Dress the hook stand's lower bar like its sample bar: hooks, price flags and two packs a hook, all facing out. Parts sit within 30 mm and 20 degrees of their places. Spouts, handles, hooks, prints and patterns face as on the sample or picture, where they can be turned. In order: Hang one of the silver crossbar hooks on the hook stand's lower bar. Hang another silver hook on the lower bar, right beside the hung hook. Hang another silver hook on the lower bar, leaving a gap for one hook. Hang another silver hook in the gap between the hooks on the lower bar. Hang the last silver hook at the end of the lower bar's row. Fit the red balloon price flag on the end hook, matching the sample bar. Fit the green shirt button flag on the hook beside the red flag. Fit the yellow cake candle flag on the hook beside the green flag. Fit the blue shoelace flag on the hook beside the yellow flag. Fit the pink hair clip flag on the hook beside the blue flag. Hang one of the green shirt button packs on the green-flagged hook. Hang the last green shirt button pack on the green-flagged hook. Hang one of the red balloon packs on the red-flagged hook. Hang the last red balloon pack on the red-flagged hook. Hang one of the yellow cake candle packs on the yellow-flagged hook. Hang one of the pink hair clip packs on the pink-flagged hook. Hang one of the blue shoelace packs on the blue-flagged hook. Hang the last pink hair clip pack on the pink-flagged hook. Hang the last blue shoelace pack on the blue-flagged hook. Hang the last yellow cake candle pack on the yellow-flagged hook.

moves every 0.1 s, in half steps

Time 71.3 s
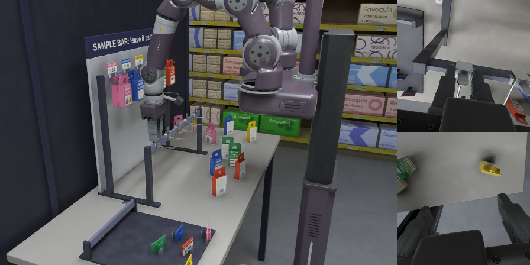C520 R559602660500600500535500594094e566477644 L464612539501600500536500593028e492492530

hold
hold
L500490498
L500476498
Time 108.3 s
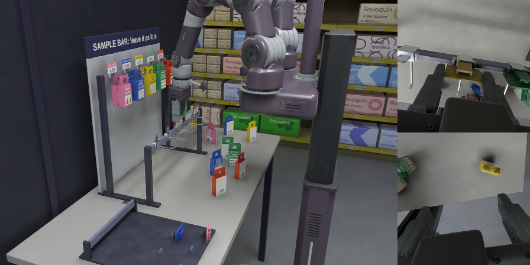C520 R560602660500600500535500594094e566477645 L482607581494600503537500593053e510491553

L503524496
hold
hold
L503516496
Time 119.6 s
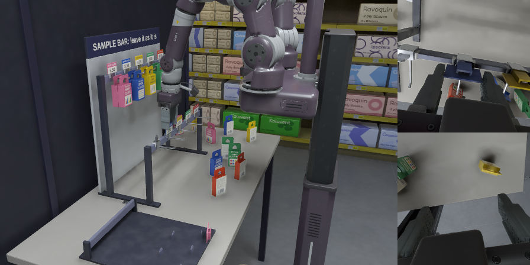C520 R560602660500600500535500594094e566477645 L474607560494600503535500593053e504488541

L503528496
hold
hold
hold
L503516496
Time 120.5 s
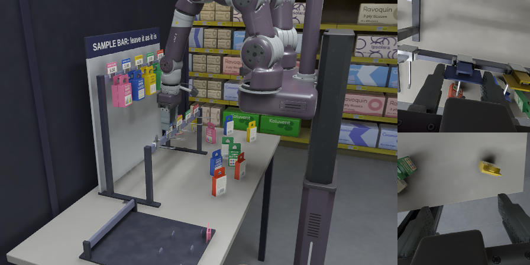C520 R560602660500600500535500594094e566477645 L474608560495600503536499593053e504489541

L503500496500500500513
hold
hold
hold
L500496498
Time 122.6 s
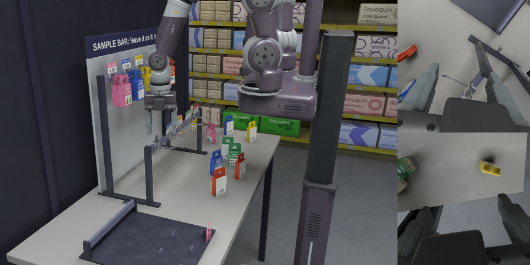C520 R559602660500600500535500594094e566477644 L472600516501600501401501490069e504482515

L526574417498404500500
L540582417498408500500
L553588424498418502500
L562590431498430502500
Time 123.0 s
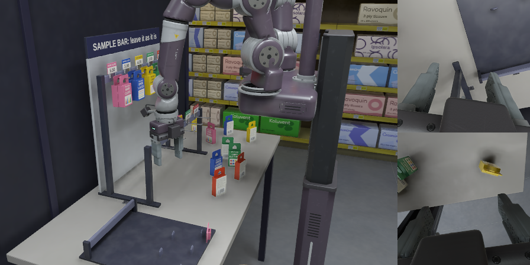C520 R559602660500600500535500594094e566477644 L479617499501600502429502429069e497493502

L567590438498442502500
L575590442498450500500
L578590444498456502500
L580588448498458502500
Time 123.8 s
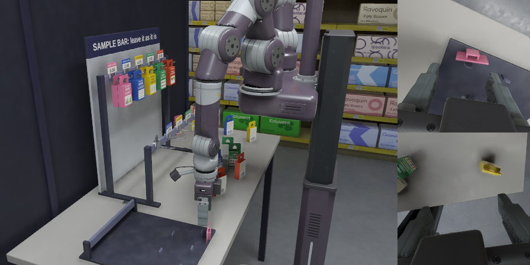C520 R560602660500600500535500594094e566477644 L506652477500600502486502401069e515526483

L513516492
L506506499498498500500
hold
hold
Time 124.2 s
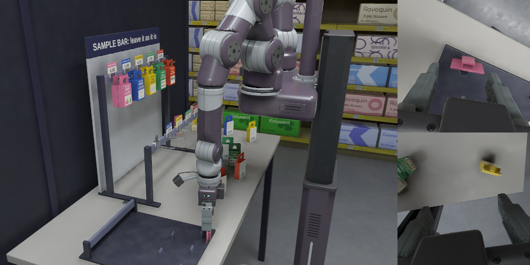C520 R560602660500600500535500594094e566477644 L508654476500600501489501401069e515528482

L501512494
L500522490498500500491
L499528492
L501526496
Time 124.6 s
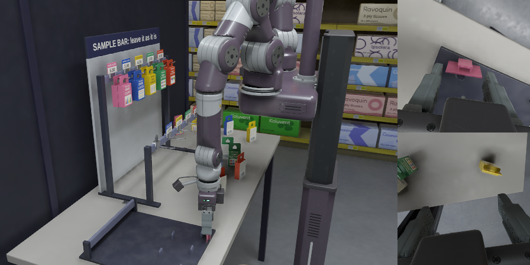C520 R560602660500600500535500594094e566477644 L508658474500600500489500401060e513532480

L500516498
hold
hold
L502498502500502502460
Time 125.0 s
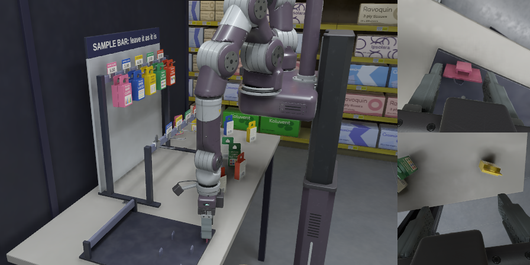C520 R560602660500600500535500594094e566477644 L508660474500600500489500401060e513534479

L502498500500502500460
L500500500500500500490
L500500500500500500490
L500498500500500500490
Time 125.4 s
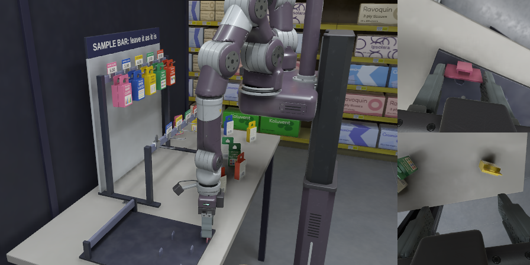C520 R560602660500600500535500594094e566477644 L508660474500600500489500401053e514534480

hold
hold
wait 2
L502486500
L500468500
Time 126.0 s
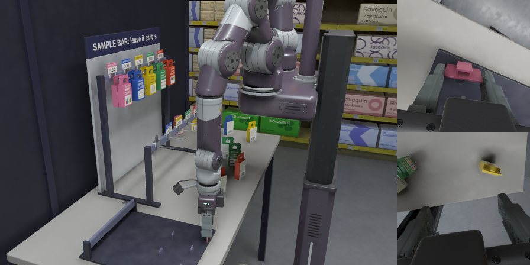C520 R560602660500600500535500594094e566477644 L508659474500600500489500401053e514532480

L491448503500504500500
L481434507502510500500
L459424513502518500500
L440418518502528500500
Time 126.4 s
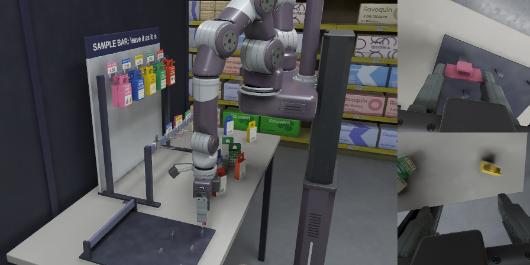C520 R560602660500600500535500594094e566477644 L503645476499600499481499402053e511519482

L427412522502536498500
L423408526502540498500
L424408532502548498500
L427408538500556498500
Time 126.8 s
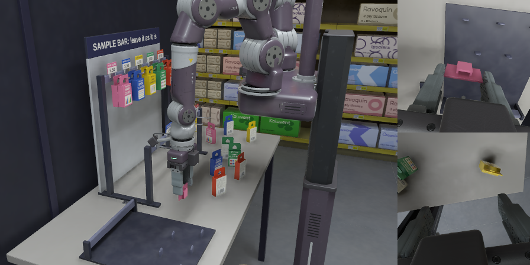C520 R559602660500600500535500594094e566477644 L487626481500600500453500412053e501501488

L431410549500568500500
L436414556502578500500
L443422561502588500500
L451432565502594500500
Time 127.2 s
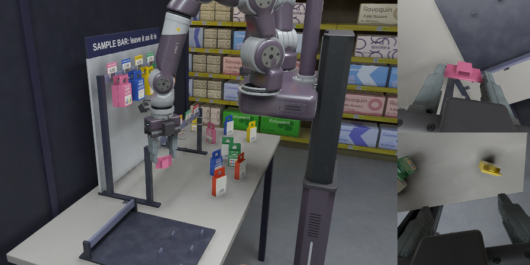C520 R560602660500600500535500594094e566477644 L473607493500600499413499452053e502488501

L462442569502596500500
L472452568502598500500
L479462567502598500500
L483472566502596500500
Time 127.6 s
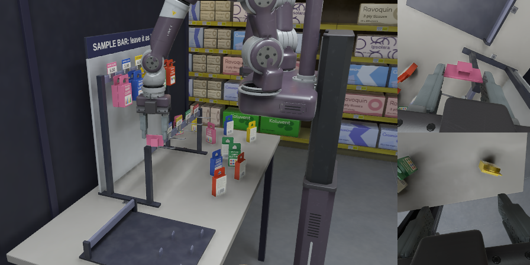C520 R560602660500600500535500594094e566477644 L467597508499600499402499522053e505481511

L487478565502598500500
L490486561500598500500
L494494560500598502500
L498498560502598502500
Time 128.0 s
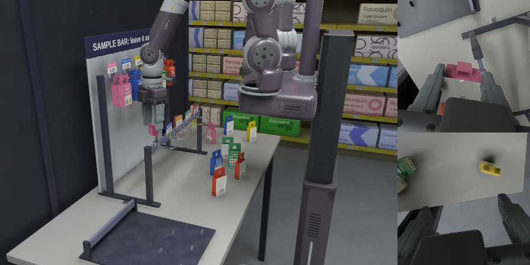C520 R560602660500600500535500594094e566477644 L464594522498600500442499581053e505480518

L504504560502596500500
L507510556500594500500
L508514548500586502500
L508514540500574502500
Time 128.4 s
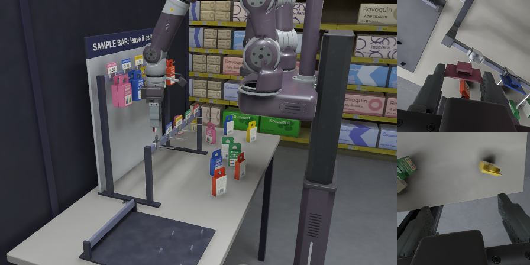C520 R560602660500600500535500594094e566477644 L465596534497600500508500600053e505481524

L506508527500552500500
L504504515500530500500
L503502507502514500500
hold
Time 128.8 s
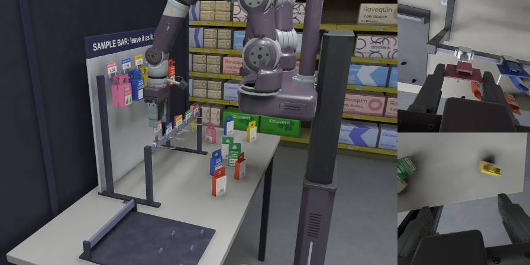C520 R559602660500600500535500594094e566477644 L466597538497600501535500594053e504482527

hold
hold
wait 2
L503498496
hold
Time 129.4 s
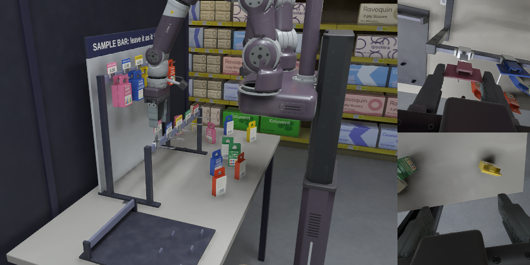C520 R559602660500600500535500594094e566477644 L466597538497600501535500594053e504482526

hold
hold
L502506498500500502500
L502514498501500504500
L502516498501502504500
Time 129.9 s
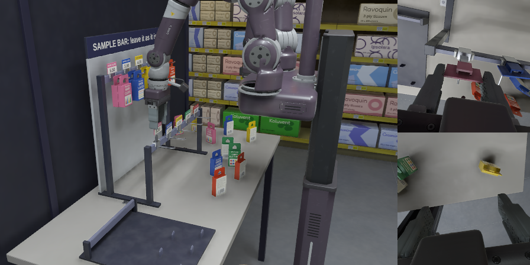C520 R560602660500600500535500594094e566477644 L466600538496600502535500594053e504483527

L502516498
L500518498
L500520498
L500522498
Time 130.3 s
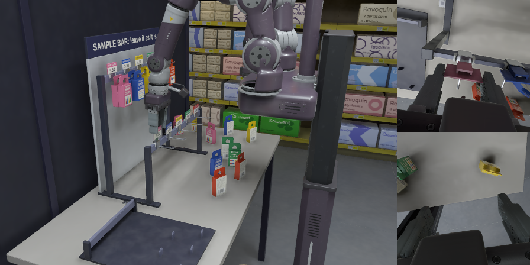C520 R560602660500600500535500594094e566477644 L466604538495600502535500594053e502486527

L502524498
L502524498
L502522498
L502518498
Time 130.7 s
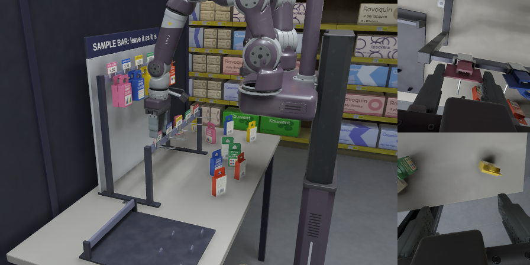C520 R560602660500600500535500594094e566477644 L466607538494600502535500594053e500488528

L502524498
L502526498
hold
hold
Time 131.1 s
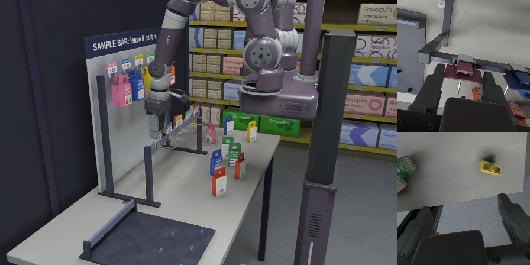C520 R560602660500600500535500594094e566477644 L466608538494600502535500594053e499489528

L502520498500500498500
R496498497
R489500490500494500500 L502516498
R479506480500484500500 L502510498
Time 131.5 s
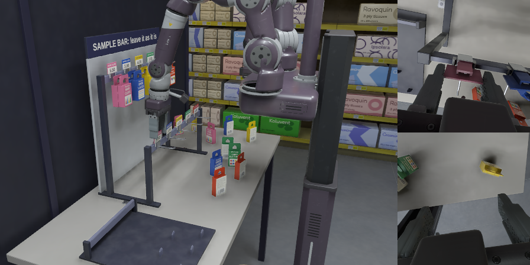C520 R559602659500600500532500595094e565477644 L466608538494600502535500594053e499489528

R462512463500470500500 L502506498
R446518444500458500500 L502502498
R431522428500446500500 L502500498
R421526416500436500500 L502500498500500498513
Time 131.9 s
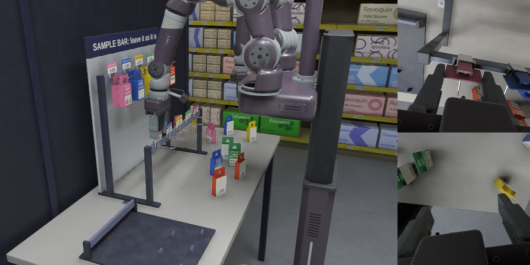C520 R546607646500600500498500600094e555480640 L466608538495600502535500594053e500489528

R417528413500430500500
R419530413500432500500 L500496498
R428526423500440502500 L500484498
R442520438500450502500 L503470496
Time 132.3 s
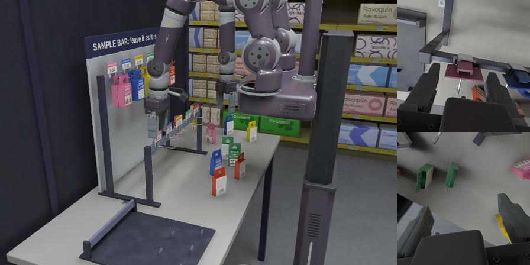C520 R529613629501600500452501588094e537486628 L466606538495600502535500594066e500488528

R461514457500464502500 L506454487498500500500
R480510474500478502500 L513448472
R492506488 L522450441498502498500
Re534510481 L531456412497504495500
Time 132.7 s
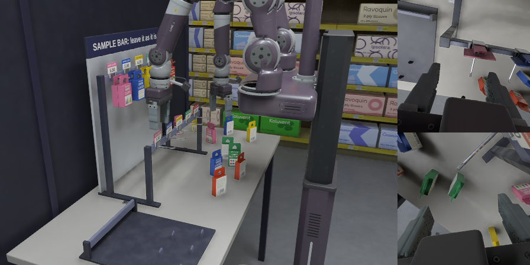C520 R525615624500600500440501580094e532488622 L469595529496600501536501593066e507480523

Re541508485 L537470391
Re543508483 L542484379498502498500
Re544508481 L551496379498502498500
Re546506481 L556502382496500497500
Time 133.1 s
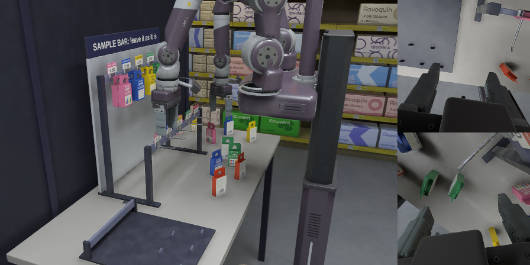C520 R525615624500600500441500580094e531488622 L478593503497600501538500593066e514475510

Re546506481 L564508387497500495500
Re546506479 L574516395
Re546506479 L583526402496498497500
Re546506479 L588532409498496498500
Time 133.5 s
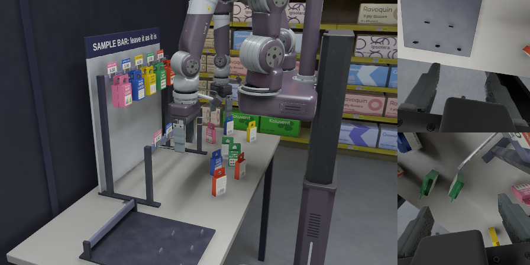C520 R525615624500600500441500580094e531488622 L494597481499600501537500593066e519476498

Re546506479 L587534419498496498500
Re546506479 L581532430
Re546506479 L561524451496498497500
Re546506479 L537514470
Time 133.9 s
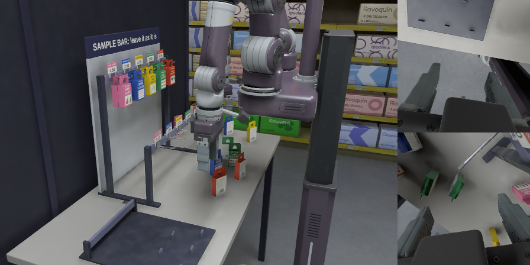C520 R525615623500600500441500580094e531488622 L508603468499600500535500594066e523480486

Re546506479 L518508487
R500500502500498500500
Re546506479
Re546506481 L502498500500500500500
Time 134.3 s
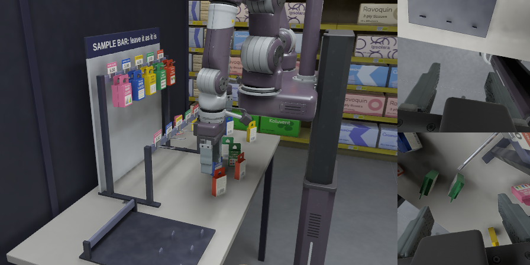C520 R525615624500600500440500580094e531489622 L509604467500600500535500594066e524481485

Re546506481
Re546506481
Re546506481
Re546506481
Re546506481 L502498502
R500500502 L501498504
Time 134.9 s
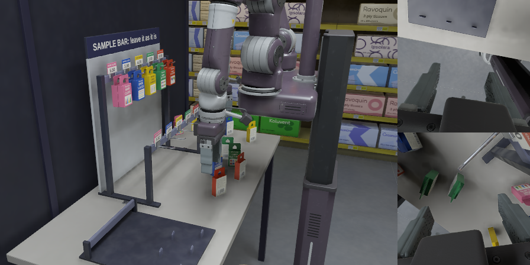C520 R525615624500600500440500580094e531489622 L509604467500600500535500594066e524481485

Re543508483
Re545506483
Re546506481
Re546506481
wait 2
B499497503
B496488512
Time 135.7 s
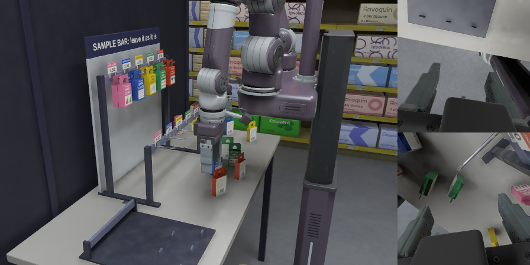C520 R525615624500600500440500580094e531489622 L510604467500600500534500594066e524481485

B492475524
B488462536
L511494510 B485452546
B483445552
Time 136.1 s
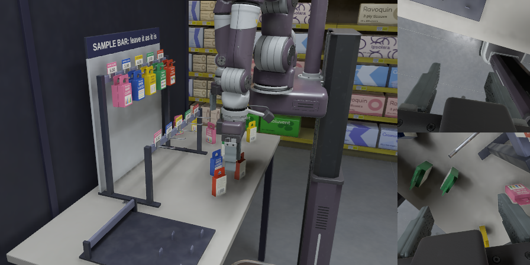C520 R527615631500600500432500573094e534489631 L528604473500600500525500597066e541480493

B483442555
B483443555
B484447552
B486453545
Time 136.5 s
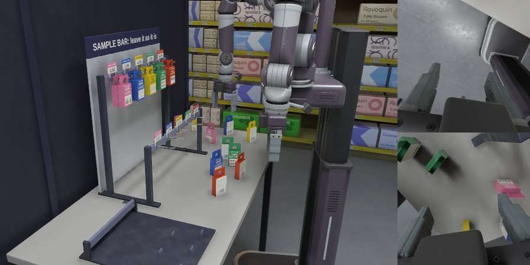C520 R531615643500600500421500561094e537489643 L557604488500600500508500600066e566481508

B489463535
B493476524
B496489512
hold
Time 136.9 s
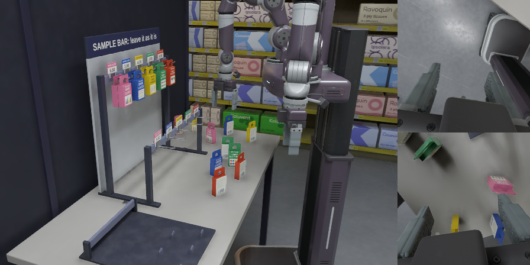C520 R531615649500600499416500555094e537489649 L570603497500600499501501600066e577481517

R497498491
hold
hold
hold
